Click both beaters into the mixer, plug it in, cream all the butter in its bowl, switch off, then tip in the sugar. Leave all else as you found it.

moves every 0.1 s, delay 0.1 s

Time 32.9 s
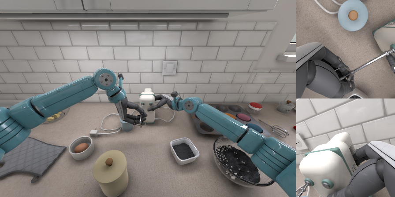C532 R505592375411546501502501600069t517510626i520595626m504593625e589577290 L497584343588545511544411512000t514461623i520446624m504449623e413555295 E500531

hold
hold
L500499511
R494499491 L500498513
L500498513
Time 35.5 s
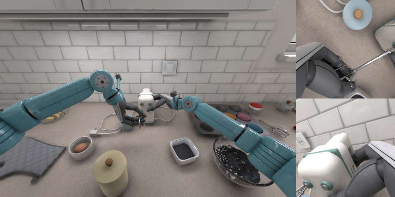C532 R504592375412547498498501600069t516506626i520591627m504590625e587577291 L496584339588545513544411511002t516463623i521442625m505448623e410556293 E500531

L497500491t499509501i500493500m500487501
L496501494t499506501i500496500m499489502
L495501496t500509501i499491500m499482502
L493501496t500504500i499495499
L492500496t500508500i499490499m498479501e494496497
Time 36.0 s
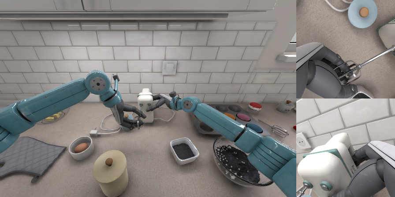C532 R503592375412547500499499600069t516506626i520591627m504590625e587577291 L495583337589544514543410510016t515470624i521435625m505442623e407556292 E500531

L491500497t500503501i500495500m498483502
Rt504540494i499480501m499493500 L492499498t500508501i500494501m498482501
L492498498t500505500i500498501m499488501
L491495498t500506500i500497500m500494500
Rt503542493 L488493498m501504500
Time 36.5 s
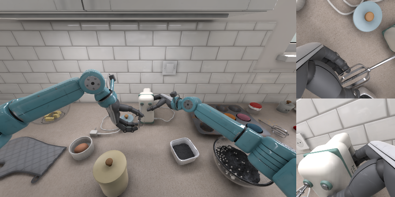C532 R504593376411547500500500600069t517507626i519592627m504591625e587577291 L491583335589545513544411511042t515479625i521426625m503417625e404555290 E500531

L483491497t500504500i500497500m501506500
L478489497
Rt503540494 L474487496
L470486496
L469485495
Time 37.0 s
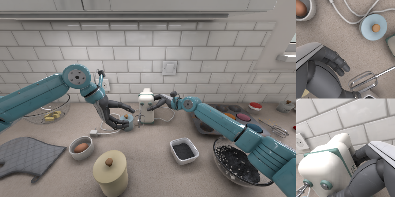C532 R504593376412547500500500600069t517507626i519592627m504591625e587577291 L482577334589545513543411511046t515483624i521423625m504422625e398554286 E500531

L471485496
L482490497
hold
L500500500
hold
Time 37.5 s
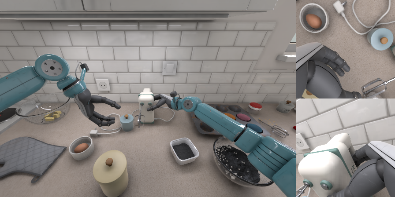C532 R504593376412547500500500600069t517507626i519592627m504591625e587577291 L470572332589545513543411511046t515484624i521423625m504422625e391552281 E500531

Rt502531497i501485502m500494500
Rt500511500i500495501m500498500
Rt500499500i500500501m500501500
Rt500499500i500499500
Rt500499500i500499500m500502500
Rt500500501i500499501m500503500
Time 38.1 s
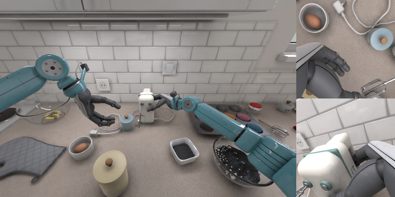C532 R504593376412547500500500600075t517503626i519596627m504592625e587577291 L470572332588545513544411511046t515484624i521423625m504422625e391551281 E500531

Rt500498501i500502500m500504500
hold
Rt501500501m500502500
Rt501503501i500495501
Rt501505501i500494502
Rt501508502i500493502
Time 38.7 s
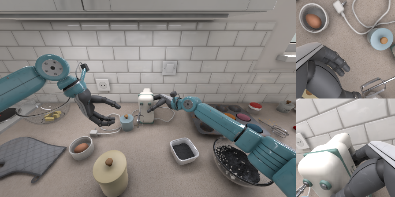C532 R504593376412547500500500600088t517495625i519601626m504596625e587577291 L470572332589545513544411511046t515484624i521423625m504422625e391552281 E500531

Rt501508502
Rt501508502i500493502
Rt501510502i500491502
Rt501512502
Rt502513502i500490502
Rt500504500i501495501m500504500
R505498500500501500500t498499499i502497501
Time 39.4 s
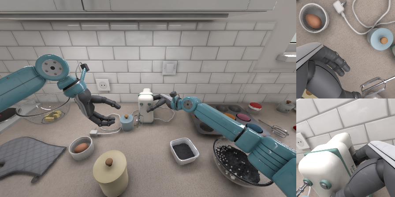C532 R504593376412547500499500600081t518501626i519597626m504596625e587577291 L470572332589545513544411511046t515484624i521423625m504422625e391552281 E500531

R513495501501503500500t498497498i503499500e512495497
R522491501501503500500t498496499
R528488500t499496499i502502499
R532485499t499496500i500504499
R534482499t500497500i499504499
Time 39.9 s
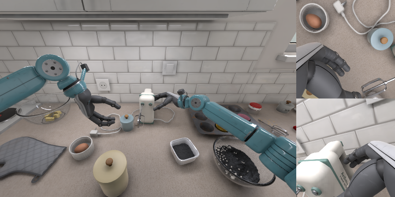C532 R514589376412547503503499600087t515496625i522597626m504600625e593575289 L470572332589545513543411511046t515484624i521423625m504422625e391552281 E500531

R525486499
hold
R501499500
hold
L500500500
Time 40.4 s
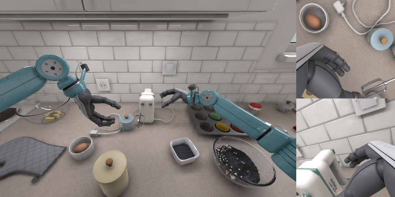C532 R522584376412547503503499600091t515494625i521600626m504600625e599574287 L470572332589545513543411511046t515484624i521423625m504422625e391552281 E500531

hold
R507499497499501498500t500501500 L499499500503502501500t500504500i500496500m500497500
R526498489496505492500t500506501i500496501m501498500 L495496500512509502500
R544497482494508488500t500502500i500498500 L493492499520515503500
R552496478493510486500t500506501i500496501m500497500e538477478 L492490497522517504500t500505500i500495500m500495500
R553496478492510485500t500497499i500502499m500499500e534476477 L491490498523517505500t500503500i500497500m500497500
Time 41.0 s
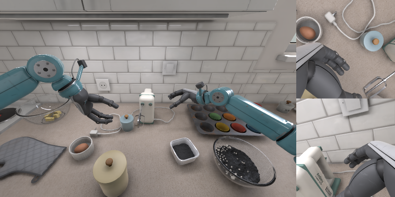C532 R535584371418558507511505599085t515497625i521597626m504598625e607569283 L468570332589546509546412486053t515487624i521419625m504419625e389552279 E500531

R552497479492509485500t500501500i500499500m500499500e529479477 L491491499523518505500t500507500i500493500m501493500
R551497479492509486500t500512501i500492501m500495500e524482478 L492490499523518504500t500503500i500498500m501498500
R552497478492509486500t500501500i500498500m500498500 L492490499523518504500t500507500i500493500m500493500
R552496479492510486500t500504500i500498500m500498500 L491491498523517504500t500503500i500498500m500497500
R551497479492510486500t500492499i500505499 L491491498523517504500t500508500i500493500m500492500e487501482
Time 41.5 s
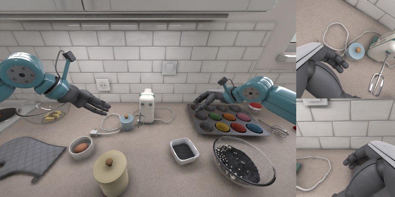C532 R564582359438578510532512594075t515503626i521593626m504594625e623559271 L463565331586551501540433438068t515494624i521411626m504412625e382552271 E500531

R551497479492511487500t500499499i500498499m500498500 L492491499523518504500t501503500i500498500m500497500e487499481
R552498479491514488500t500501500i500499500 L492490499523518504500t501508500i500493500m500493500
R552498479491516489500t500514501i500491501m500495500 L492490498523518504500t500503500i500497500m500497500
R551498479491516490500t500499499i500498500m500498500 L491491498522517504500t500506500i500494500m500494500
R551497480491516491500t500500499i500498499m500497500 L491491498522517504500t500503500
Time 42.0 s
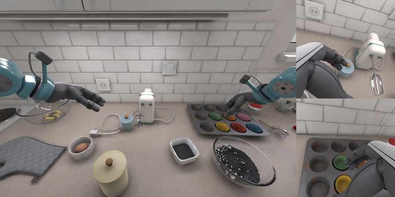C532 R593581348460591510557516580069t515506626i521590626m504591625e630553260 L459560330581559497518469406083t515502624i521405626m504404625e376552261 E500531

R552497480491516490500t500497499i500500499 L492490498523518504500t500504500i500496500m500496500
R552498480491516490500t500505500i500498500m500496500 L493491498521516504500t500502500
R552498480491516490500t500499500i500499500m500499500e504494490 L496495499512509502500
R552498480491516490500t500501500i500498500e503492493 L499499500
R553498480491517491500t500508500i500493500m500497500
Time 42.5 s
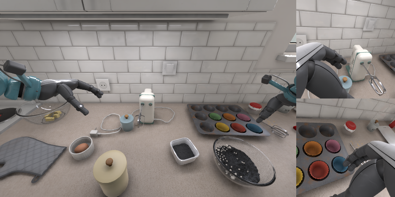C532 R622580337478598504581515557068t515505625i521588625m504588625e633550253 L456556329577564497495501400092t515507624i521400626m504400625e373554254 E500531

R552499480491519493500t500502500i500499500m500499500
R552498480492520494500t500505500i500496500m500497500
R553498480492520494500t500498500i500502500m499500500
R553499480492520494500m499500500
R553499480492520494500m500500499
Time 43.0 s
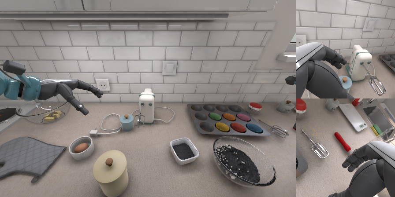C532 R651579326490599494597511523061t515509625i521585625m504586625e634548252 L455556329577564497495501400092t515507624i521400626m504400625e373553255 E500531

R553498480492521494500m501500500
R553498481492521494500
R553499482492520494500t500504500i500497500m500498500
R547499484493517495500t500499500i501500500m499500500
R527500490496510496500t500506500i500496500m500497500
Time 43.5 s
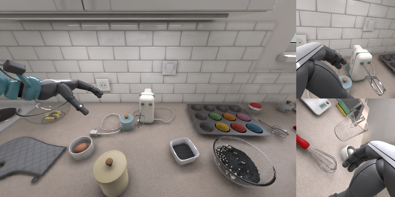C532 R679579314494598482599503484061t515509625i521585626m504585625e630547259 L455556329577564497495501400092t515507624i521400626m504400625e373553254 E500531

Rt500499499i500501500m500501500
hold
Rm500501500
Rt500498500
hold
R500500501
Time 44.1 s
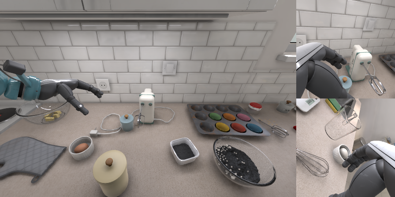C532 R683578313496598481598500478062t515508624i521585626m504586625e628546263 L455556329577564497495501400092t515507624i521400626m504400625e373553254 E500531

hold
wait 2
B500499502
B499495514
B499488532
B499482547
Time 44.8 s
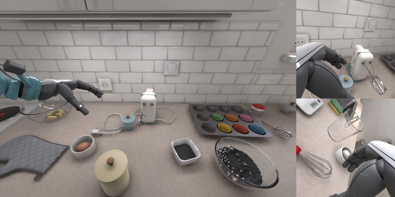C532 R683578313496598481598500478062t515508624i521585626m504585625e628546262 L456556329577564497495501400092t515507624i521400626m504400625e373553256 E500531

B499480554
B498481552
B498485542
B499491525
hold
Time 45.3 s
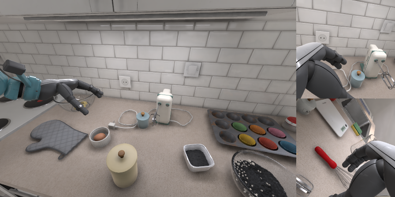C532 R683578313496598481598500479062t515508624i521585626m504585625e628546263 L455556329577564497495501400092t515507624i521400626m504400625e373553256 E500531

hold
hold
hold
hold
hold
hold
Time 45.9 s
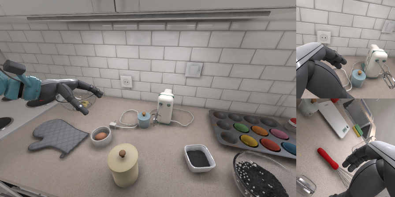C532 R683579313496598481598500479062t515508624i521585626m504585625e628546264 L455556329577564497495501400092t515507624i521400626m504400625e373553254 E500531

R500520500
R501540501
R502549501
R501545500
R500528500
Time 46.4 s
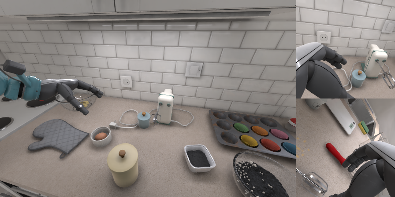C532 R684595313496598480598500479062t515508624i521585626m504585625e629551262 L455556329577564497495501400092t515507624i521400626m504400625e373553254 E500531

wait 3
R500500500
hold
R500500499
hold
hold
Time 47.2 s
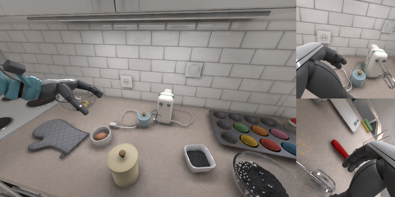C532 R684599313496598481598500479062t515508624i521585626m504585625e629554262 L455556329577564497495501400092t515507624i521400626m504400625e373553254 E500531

hold
R500511500
R500522500
R500525500
R500522500
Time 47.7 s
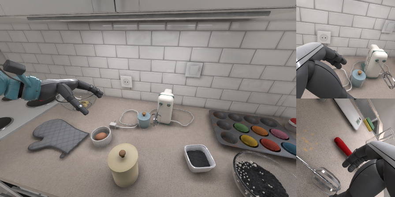C532 R684605313496598481598500479062t515508624i521585626m504585625e629556261 L455556329577564497495501400092t515507624i521400626m504400625e373553254 E500531

R500519500
R500516499
R504511499502496500500
R508506498504491499500
R510503496504489499500
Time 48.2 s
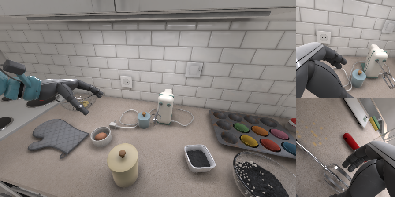C532 R685614313497598482598500482062t515508624i521585626m504585625e629559261 L455556329577564497495501400092t515507624i521400626m504400625e373553254 E500531

R509502497504490500500t500502500i500498500m500498500
R506503498502494500500t500507500i500497500
R503504500501498500500t500503500i500498500
R501504500t500506500i500497500m500498500
R500503500t501516498i500489499m500493499
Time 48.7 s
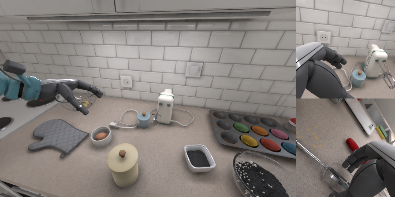C532 R688615312499599486600500494056t515512624i521583626m504584625e632559254 L455556329577564497495501400092t515507624i521400626m504400625e373553254 E500531

Rt500502500i500498500m500499500
Rt500496500i500501500m500499500
Rm500502501
hold
Rt500503500i500497500m500497500
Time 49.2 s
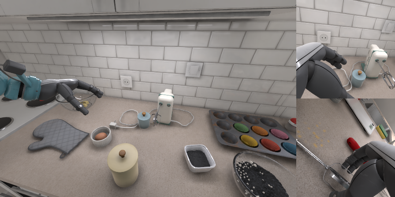C532 R688616312499599486600500494052t515513624i521580625m504581625e632559254 L455556329577564497495501400092t515507624i521400626m504400625e373553254 E500531

Rt500506500i500495500m500495500
Ri500495500m500495500
Rt500505500i500495500m500495500
Ri500495500m500495500
Rt500503500i500495500m500495500
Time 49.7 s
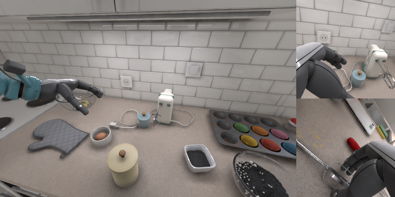C532 R688616312499599486600500494041t515519624i521574625m504575625e632559254 L455556329577564497495501400092t515507624i521400626m504400625e373553254 E500531

Rt500503500i500495500m500495500
Rt500504500i500495500m500495500
Ri500495500m500495500
Rt500504500i500495500m500495500
Rt500504500i500495500m500495500
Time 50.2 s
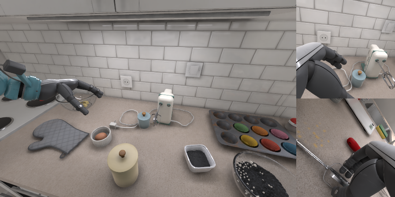C532 R688616312499599486600500494029t516523624i521567625m504568625e632559254 L455556329577564497495501400092t515507624i521400626m504400625e373553254 E500531

Rt500504500i500495500m500495500
Rt500504500i500495500m500495500
Rt499504500i500494500m500495500
Rt499504500i500494500m500495500
Rt500504500i500494500m500494500
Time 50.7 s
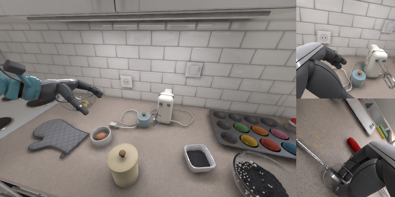C532 R688616312499599486600500494015t515529624i521559626m504560626e632559254 L455556329577564497495501400092t515507624i521400626m504400625e373553254 E500531

Rt500499500i500499500m500494500
Rm500494500
Rt500503500i500496499m500499500
Rt501509498i500493498m500499499
Rt501514497i499490497m500498498
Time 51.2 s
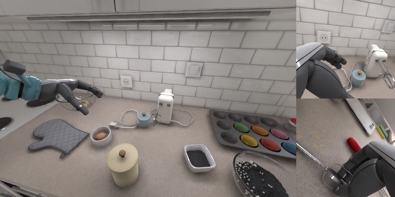C532 R688616312499599486600500494012t515528625i521557626m504553626e632559254 L455556329577564497495501400092t515507624i521400626m504400625e373553254 E500531

Rt502517495i499488496m500497498
Rt502515496
Rm500497498
hold
hold
R500491500
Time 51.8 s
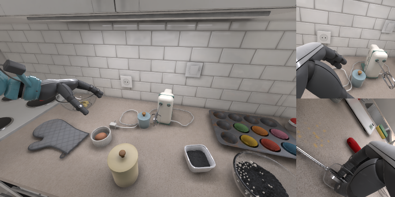C532 R688616312499599486600500494007t514532624i521556626m504553624e632559254 L455556329577564497495501400092t515507624i521400626m504400625e373553254 E500531

R500481500
R500472500
R498468500
R490465501501500501500e503486492
R480465501503500504500
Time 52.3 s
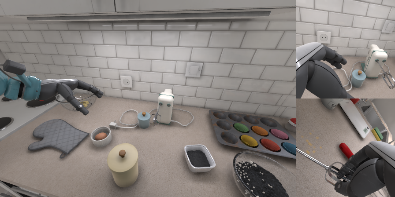C532 R688605312499599486600500494004t514534624i521554625m504552624e633556253 L455556329577564497495501400092t515507624i521400626m504400625e373553254 E500531

R464472503507500508500
R451481504510500512500
R445487504511499513500
R444490504511499514500
R443491505511500514500
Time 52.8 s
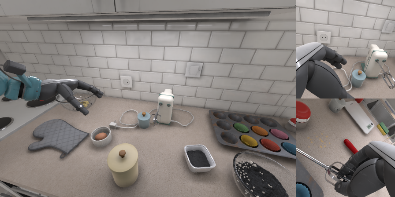C532 R667592314485599500599515496004t514534624i521554625m504552624e636551243 L455556329577564497495501400092t515507624i521400626m504400625e373553254 E500531

R443491505511500514500
R443491505510500514500
R443491505508500514500
R443491506505500514500
R443491507502499515500
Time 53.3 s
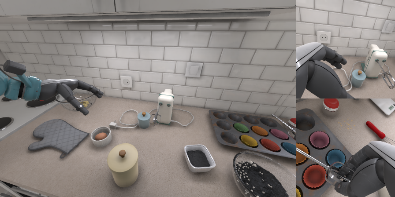C532 R636587317462591518592538501004t514534624i521554625m504552624e638549237 L455556329577564497495501400092t515507624i521400626m504400625e373553255 E500531

R443491508501499515500
R443491507501499515500
R443491507501499515500e497500515
R443491507501499514500
R443491506500499514500
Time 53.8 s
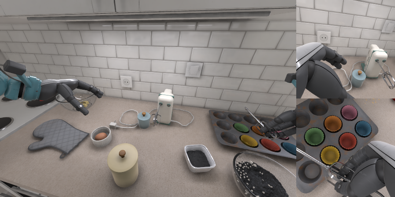C532 R605581321440578519579561504004t514534624i521554625m504552624e636550244 L455556329577564497495501400092t515507624i521400626m504400625e373553254 E500531

R443492506499498514500
R444491507497498512500
R443491508494497510500
R443490508493497509500e479501541
R443490508493497509500e477499539
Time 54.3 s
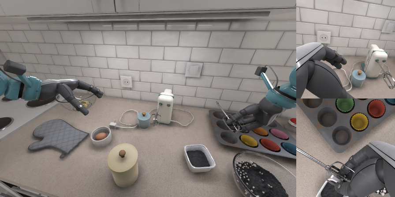C532 R574576324424563514564577503004t515534623i521554625m504552624e630552259 L455556329577564497495501400092t515507624i521400626m504400625e373553255 E500531

R443491507492497509500
R443491507492497509500
R443491508493497509500
R447491507494497508500
R467495504496498505500
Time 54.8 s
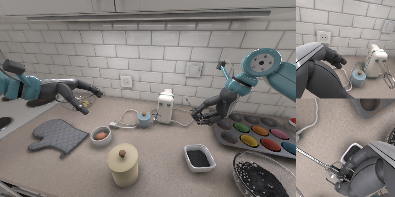C532 R543570327414551501551586494004t515534623i521554625m504552624e616552279 L455556329577564497495501400092t515507624i521400626m504400625e373553254 E500531

R488498501
hold
hold
B500501499
B499506490
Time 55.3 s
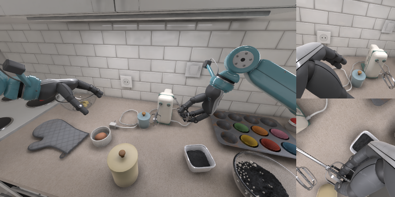C532 R534569328412547498547588492004t515534623i521554625m504552624e610552284 L455556329577564497495501400092t515507624i521400626m504400625e373553255 E500531

B498515474
B497525457
B497533445
B497537440
Rt503512497i499490496m500499500 B496536440
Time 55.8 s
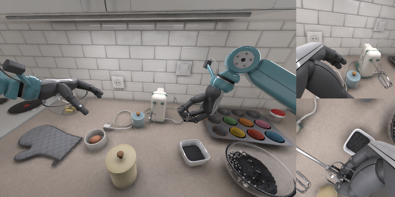C532 R534569328412547498547588492004t515534623i521554625m504552624e610552284 L455556329577564497495501400092t515507624i521400626m504400625e373553255 E500531

B496532446
B497524458
B499515474
hold
hold
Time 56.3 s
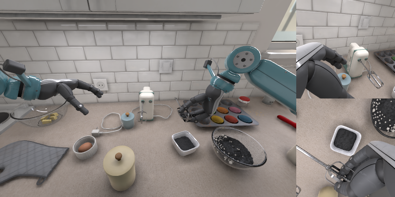C532 R534569328412547498547588492004t515534624i521553625m504552624e611552284 L456556329577564497495501400092t515507624i521400626m504400625e373553255 E500531

hold
hold
hold
hold
hold
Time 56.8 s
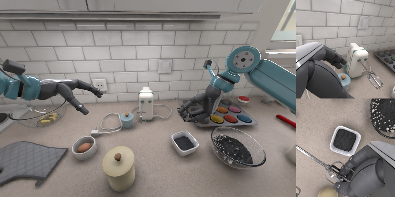C532 R534569328412547498547588492004t515534624i521553625m504552624e610552284 L455556329577564497495501400092t515507624i521400626m504400625e373553254 E500531

R483510501501501500500 L510511520500499498500
R466520503501502500500 L520522540500499495500
R459525505501503500500 L525528550500499494500
R460524504501503500500 L525528550500498494500
R460523502502503501500 L525526548500497494500
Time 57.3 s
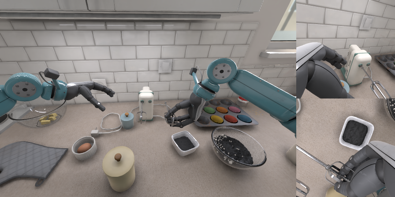C532 R520577329412548502547588491004t515534624i521553625m504552624e605555288 L464564345581559497497500400092t515507624i521400626m504400625e379559265 E500531

R462523503501503501500 L525527549500497495500
R476514503501502500500 L525528550501498495500e536516532
R492505501 L526528550501498494500e540515530
L526526549501497494500
L524525546500497495500
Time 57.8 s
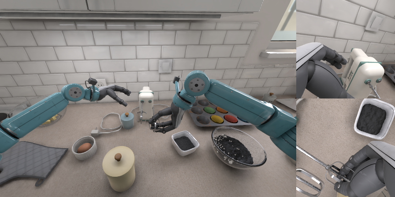C532 R508584330412547505547588492004t515534624i521553625m504552624e595560293 L477578371587550500500501400092t515507624i521400626m504400625e398568283 E500531

L514517530
hold
L500500501
Rt501512496i499492497
hold
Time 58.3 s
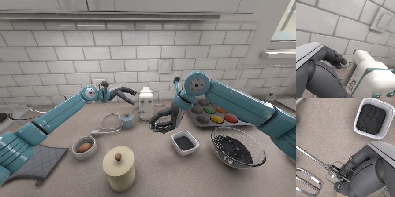C532 R508584330412547505547588492004t515534624i521553625m504552624e596560293 L482583381588547502502500400092t515507624i521400626m504400625e411572290 E500531

hold
R500500500
hold
R501500501
hold
R500500500
